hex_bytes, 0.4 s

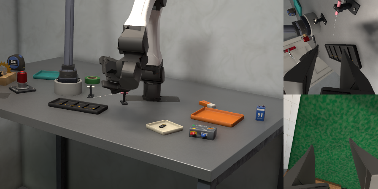R -518 336 1245, -3 100 6, 100 3 2, 75. L -74 383 1491, -60 57 56, 15 77 -62, 50. Camera 1263, 1 27 96, 100 -4 0

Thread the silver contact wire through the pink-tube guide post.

done
